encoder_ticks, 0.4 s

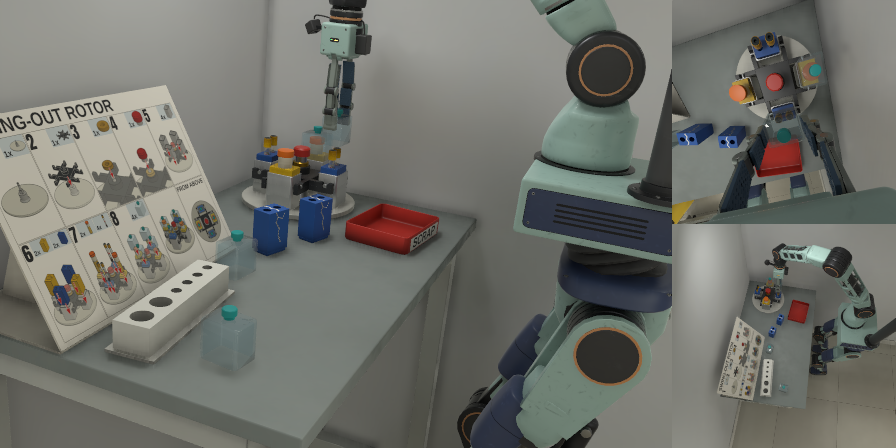R joints -6 36 -36 96 24 56 -38, 513 -181 198, 0 0 -100, -2 -100 0, 56. Torso joints 398. Base. Camera -4 1139 468, 33 -88 -33, -92 -38 9
1985,2458,1641,3139,2323,2686,1621,56,398,0,0,2048

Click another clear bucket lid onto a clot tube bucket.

1991,2465,1647,3147,2329,2670,1615,47,398,0,0,2048
